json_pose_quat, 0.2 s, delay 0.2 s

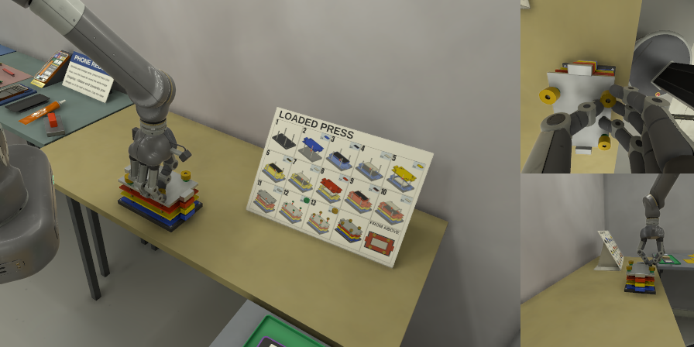R 382 241 115, -3 4 -100, -82 -57 0, 12, tips 0 -18 174, 30 12 178, 0 18 177, -30 -4 172. Base. Camera 231 -630 794, 37 72 -58, 91 -41 7
{"arm": {"position": [0.382, 0.241, 0.115], "rotation": [0.009, -0.885, 0.465, 0.020], "gripper": 0.012, "thumb": [0.000, -0.018, 0.174], "index": [0.030, 0.012, 0.178], "middle": [0.000, 0.018, 0.177], "ring": [-0.030, -0.004, 0.172]}, "base": [0.000, 0.000, 0.000]}

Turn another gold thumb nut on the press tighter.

{"arm": {"position": [0.385, 0.241, 0.116], "rotation": [0.016, -0.798, 0.602, 0.019], "gripper": 0.000, "thumb": [0.000, 0.005, 0.163], "index": [0.030, -0.004, 0.171], "middle": [0.000, 0.000, 0.170]}}
